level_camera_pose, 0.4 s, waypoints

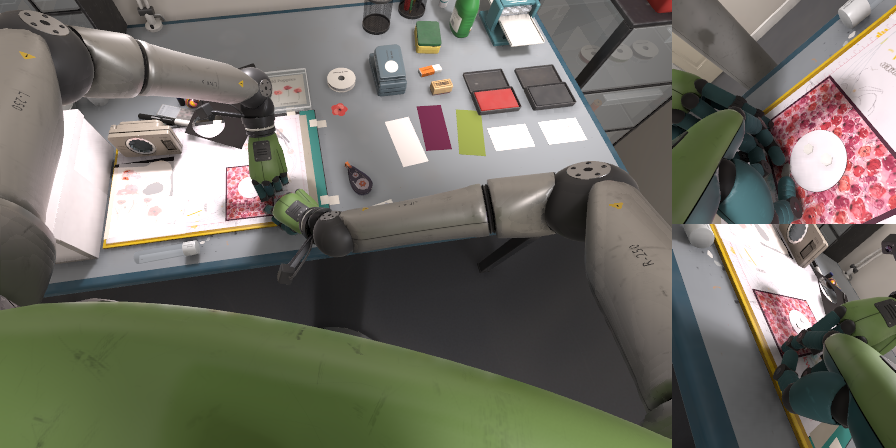R -95 679 293, -4 98 18, -75 -15 65, 0, tips 32 78 94, 29 110 121, 6 40 64, -10 38 59, -22 37 55. L -159 684 389, 1 100 -2, -13 2 99, 5, tips 18 -33 106, 18 -61 107, 6 -44 74, -10 -40 66, -21 -39 60. Camera 681, 0 92 40, 100 0 0
R476670323496598518425485565000t500500500i500500500m500500500r500500500l500500500 L460671347501600498487502599005t500500500i500500500m500500500r500500500l500500500

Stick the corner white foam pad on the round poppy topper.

Ri499500500l501500501 L460671348501600498487502599005t501500501
